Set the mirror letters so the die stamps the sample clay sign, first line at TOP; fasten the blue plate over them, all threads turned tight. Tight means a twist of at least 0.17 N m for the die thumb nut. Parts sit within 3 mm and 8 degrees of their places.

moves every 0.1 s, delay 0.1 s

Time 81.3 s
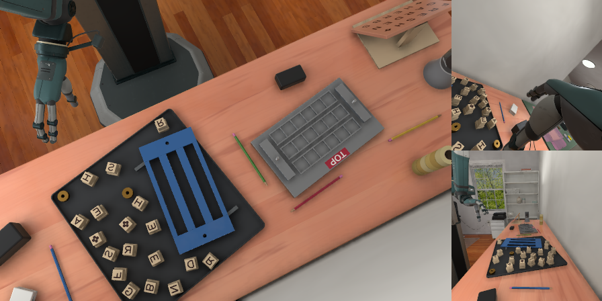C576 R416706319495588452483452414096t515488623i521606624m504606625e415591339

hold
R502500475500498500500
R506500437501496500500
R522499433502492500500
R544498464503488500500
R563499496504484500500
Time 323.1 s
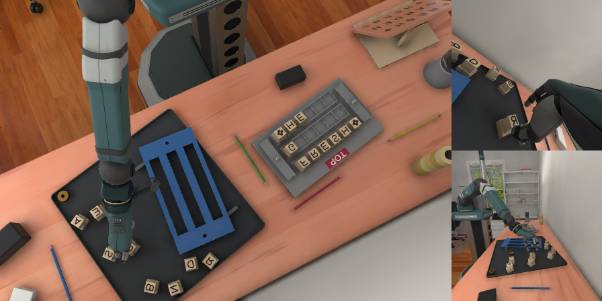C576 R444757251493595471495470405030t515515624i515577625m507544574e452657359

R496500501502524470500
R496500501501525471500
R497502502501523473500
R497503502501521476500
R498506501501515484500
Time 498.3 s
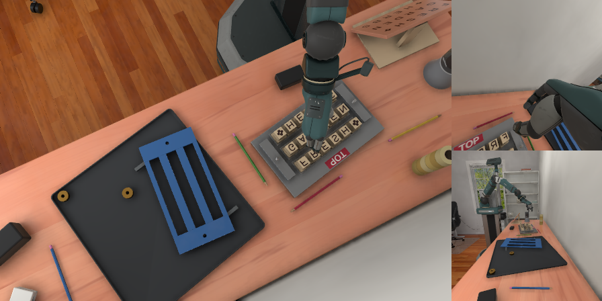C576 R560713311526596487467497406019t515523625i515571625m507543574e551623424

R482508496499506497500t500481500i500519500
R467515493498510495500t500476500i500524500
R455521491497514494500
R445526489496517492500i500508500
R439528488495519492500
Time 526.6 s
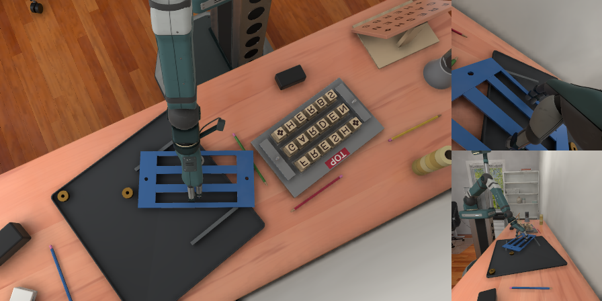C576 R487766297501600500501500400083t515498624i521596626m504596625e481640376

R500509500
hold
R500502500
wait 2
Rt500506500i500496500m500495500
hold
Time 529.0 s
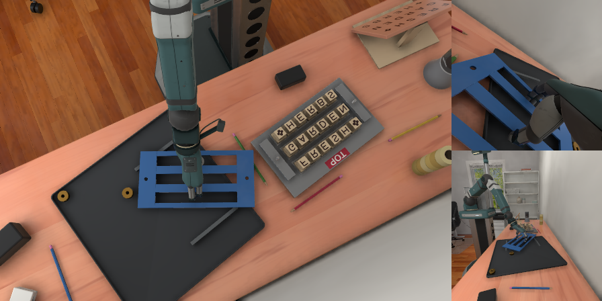C576 R487767297501600500501500400068t515506625i521589626m504590625e481641375

R500482500
R500487500
hold
hold
hold
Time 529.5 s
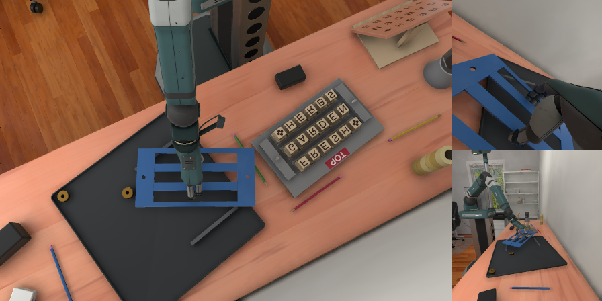C576 R487760297501600500501500400068t515506625i521589626m504590625e481637378

R503494502500499501500
R506488503500497501500
R512479505500495502500
R516472507500493503500
R522465509499491503500
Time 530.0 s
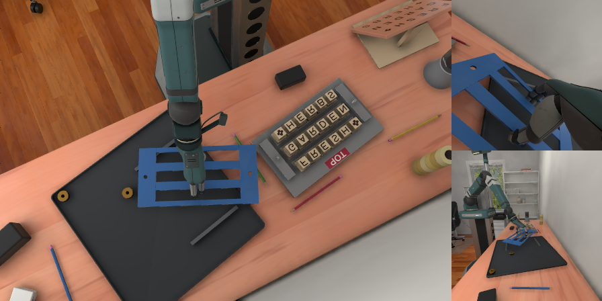C576 R489757298499600500505500400068t515506625i521589626m504590625e482634380

R526459510499490504500
R528455511499489504500
R529455512500488504500
R529455512500488505500
R529455511499488504500
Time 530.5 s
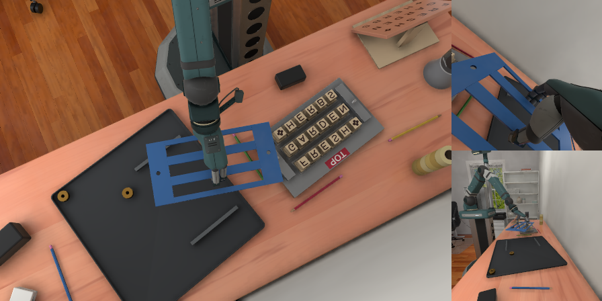C576 R501737303493600498523499403068t515506625i521589626m504590625e487621392

R529455511499488504500
R528457512499489504500
R525462510499490503500
R521468509499492503500
R515477506500494502500
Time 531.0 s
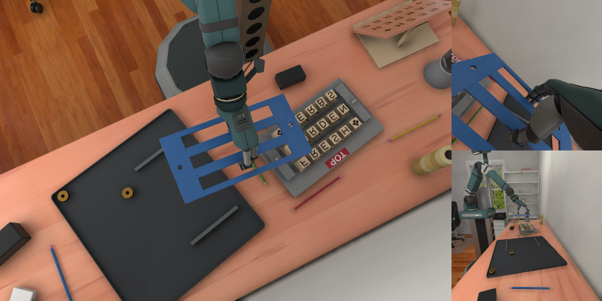C576 R515716308486599494542500409068t515506625i521589626m504590625e490611406

R510484504500496502500
R505492502500498501500
hold
R501498501
hold
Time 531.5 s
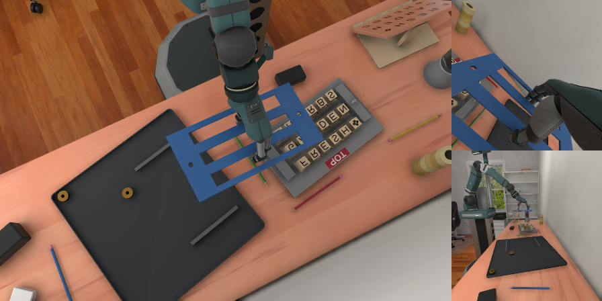C576 R519709310484598492548501412068t515506625i521589626m504590625e490609409

hold
hold
B496500500
B485500500
B468500500
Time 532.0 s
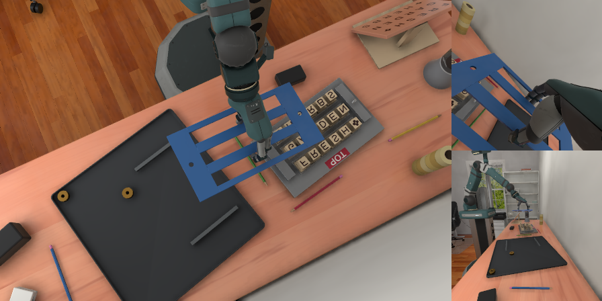C576 R519709310485599492548501412068t515506625i521589626m504590625e491609410

B453500500
B445500500
B443500500
B448500500
B459500500
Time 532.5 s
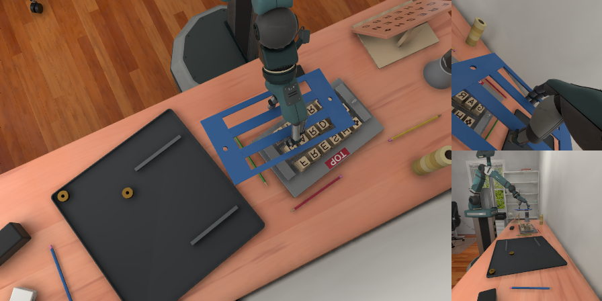C576 R540709321484598492548501412068t515506625i521589626m504590625e511609420

B475500500
hold
hold
hold
hold
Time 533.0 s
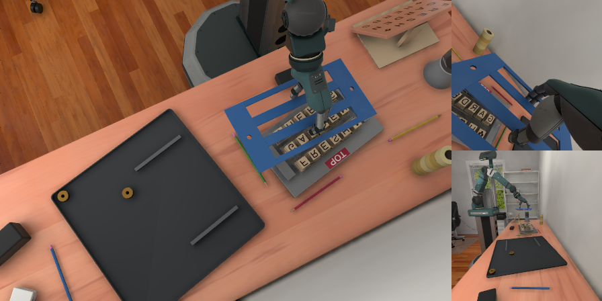C576 R550709326484598492548501412068t515506625i521589626m504590625e521609425

hold
hold
hold
R503503502500499500500
R507509503
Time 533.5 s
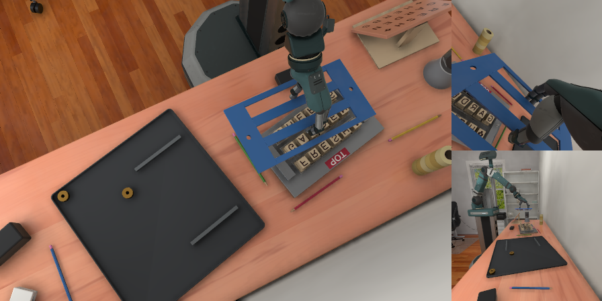C576 R550709326484598492548501412068t515506625i521589626m504590625e521609425

R513518505500497500500
R517525507500496500500
R523533509500495500500
R527537510500494500500
R528540510500494500500
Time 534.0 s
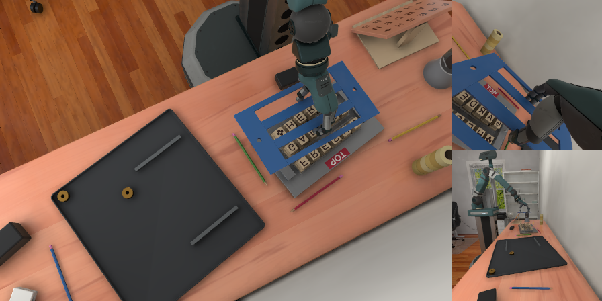C576 R557719328485598492553501415068t515506625i521589626m504590625e525612421

R527540510500495500500
R522536509500496500500
R518532507500496500500
R512529505
R507528503
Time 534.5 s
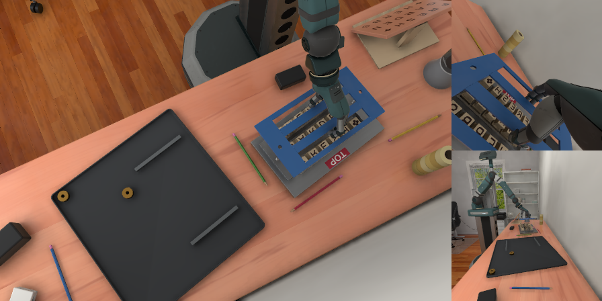C576 R569739332485598491560501420068t515506625i521589626m504590625e533620412

R503523502
R501516501499500500500
R501507501
R500501501
R500498501500500500500
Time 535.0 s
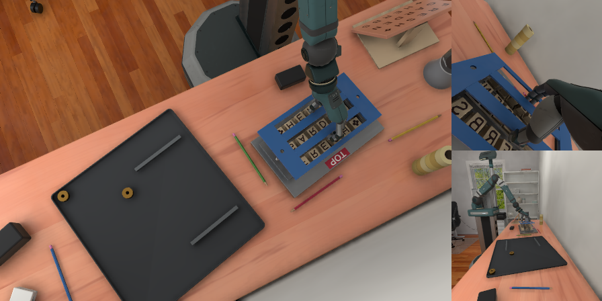C576 R571750333486598490561501421068t515506625i521589626m504590625e536627407

hold
R500499500
R500503500
R499507501
R499507501
R499506501
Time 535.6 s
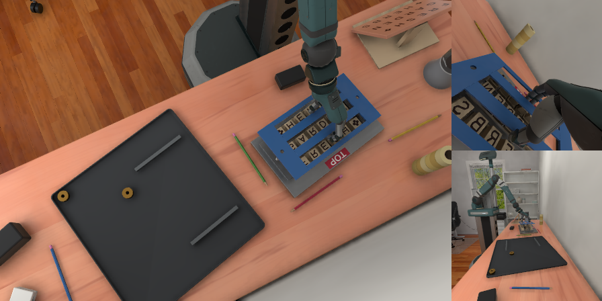C576 R571752333486598490561501421068t515506625i521589626m504590625e537628406

R500505500
R500505500
R500503500
R500502501
R500502501
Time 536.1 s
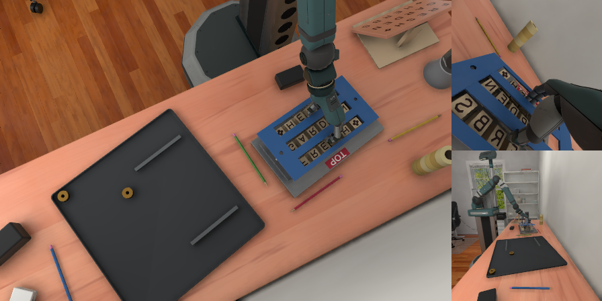C576 R571755333486598490561501421068t515506625i521589626m504590625e537630404

R500502501
R500501500
hold
hold
Rt500528497m501489499
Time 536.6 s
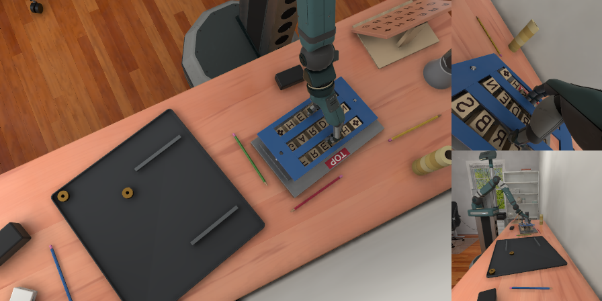C576 R571757333486598490561501421068t515506625i521589626m504590625e538631404

R500500501t500521498i500487500m501492499
Rt500507500i500496500m500497500
Rt500499500i500501500m499501500
Rt500497500i500503500m499503500
Rt500496500i500505500m500505500
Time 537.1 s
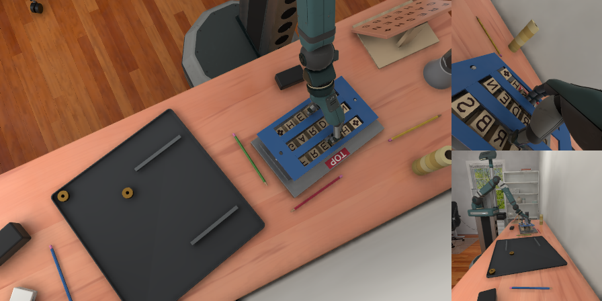C576 R571757333486598490561501421071t515504625i521590625m504590626e538631404

Rt500493500i500507500m500506500
Rt500495500i500504500m500504500
Ri500501500m500501500
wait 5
R500498500
R500492500
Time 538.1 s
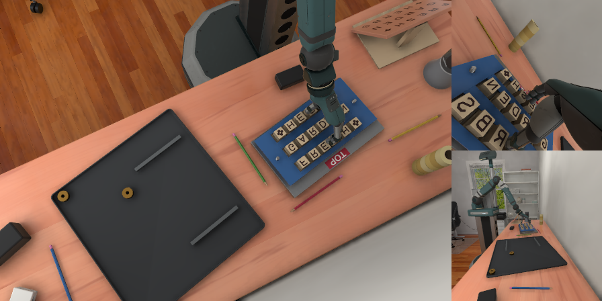C576 R571757333486598490561501421083t515498624i521596626m504596626e538631404

R500483500
R498471500
R495461499500502500500
R483454495501506498500
R471452492501510498500
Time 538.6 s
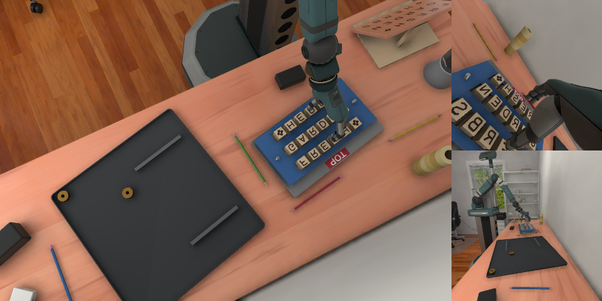C576 R570746333486598490560501420083t515498624i521596626m504596626e535624409

R460452489501513497500
R455453488501514497500
R455456488501514497500
R459460490501513497500
R468470492501510498500
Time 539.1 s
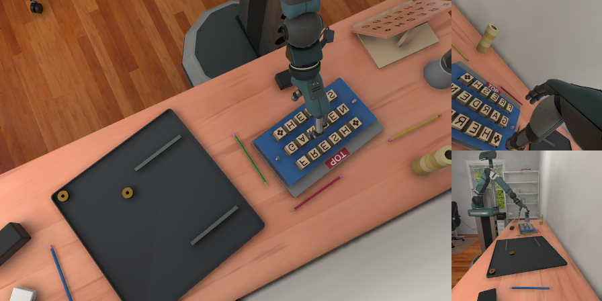C576 R552722328490599494542499409083t515498624i521596626m504596626e523612420

R478481494501507499500
R488491496
R495497498500501500500
hold
R499500501
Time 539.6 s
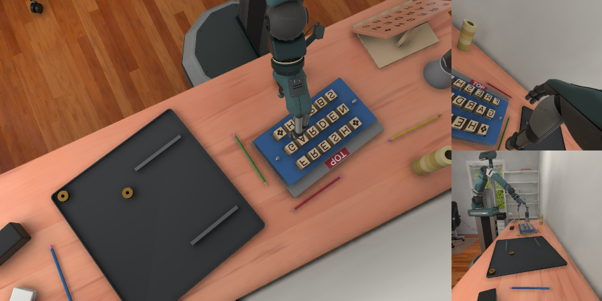C576 R543713326492600497532499405083t515498624i521596626m504596626e519609424

hold
Rt500499500i499502500m500494499
Rt500496500i498505500m500472491
Rt500493499i496508499m501457474
Rt500492498i495507498m502459458
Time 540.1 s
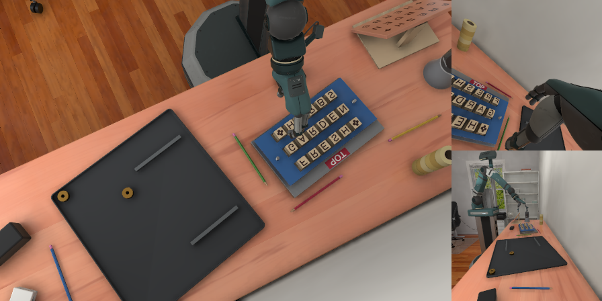C576 R542713326492600496532499405081t515496624i520598626m504586624e519609424

Rm502475459
hold
Ri500503499
Rm500499497
hold
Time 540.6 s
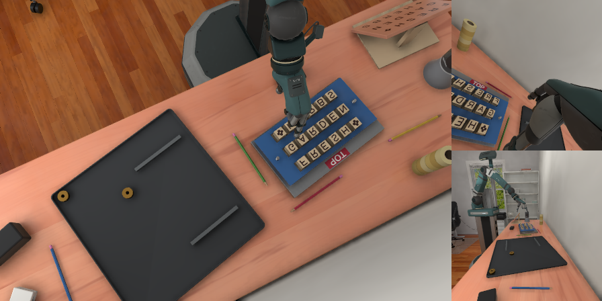C576 R542713326492600496532499405070t515488623i515602625m506544576e519609424

hold
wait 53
B502500500
B510500500
B523500500
B537500500
